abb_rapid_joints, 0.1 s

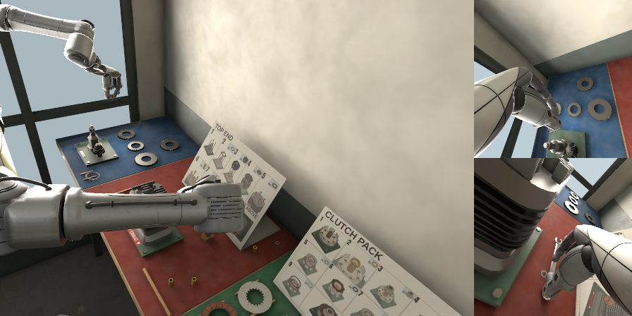R joints 80 38 -115 82 -27 20 98, 582 -7 888, 0 3 -100, 3 100 3, 12, tips 16 31 122, 18 71 123, 7 47 80, -11 43 72. L joints 88 105 -84 122 -109 69 -107, 504 439 1169, 0 0 -100, -87 -50 0, 0, tips 19 -44 122, 19 -57 124, 7 -47 74, -11 -45 65. Torso joints 819. Base. Camera 155 -748 1757, 53 62 -58, 80 -59 11
T_ROB_R: MoveAbsJ [79.7,37.9,-114.7,82.2,-26.8,20.3,98.4], vmax, fine, tool0;
T_ROB_R: g_MoveTo 12.1;
T_ROB_R: Set_thumb [16.5,30.9,122.0];
T_ROB_R: Set_index [17.9,71.4,123.4];
T_ROB_R: Set_middle [7.0,47.1,80.5];
T_ROB_R: Set_ring [-10.6,43.4,71.6];
T_ROB_L: MoveAbsJ [87.7,104.9,-83.9,121.8,-109.3,69.1,-107.4], vmax, fine, tool0;
T_ROB_L: g_MoveTo 0.0;
T_ROB_L: Set_thumb [18.6,-44.1,121.9];
T_ROB_L: Set_index [19.5,-57.3,123.9];
T_ROB_L: Set_middle [6.7,-47.3,73.8];
T_ROB_L: Set_ring [-10.6,-44.5,65.2];
Set_torso [818.5];
Set_base [0.0,0.0,0.0];

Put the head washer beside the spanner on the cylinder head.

T_ROB_R: MoveAbsJ [77.2,36.4,-114.1,79.6,-26.6,20.3,96.6], vmax, fine, tool0;
T_ROB_R: Set_thumb [16.3,30.7,122.0];
T_ROB_R: Set_index [17.7,70.5,123.9];
T_ROB_R: Set_middle [7.0,47.1,80.6];
T_ROB_R: Set_ring [-10.5,43.2,72.0];
T_ROB_L: Set_thumb [19.7,-45.6,121.3];
T_ROB_L: Set_index [19.7,-55.3,123.0];
T_ROB_L: Set_middle [6.6,-47.3,73.7];
T_ROB_L: Set_ring [-10.5,-44.7,65.9];
Set_base [0.1,0.0,0.0];
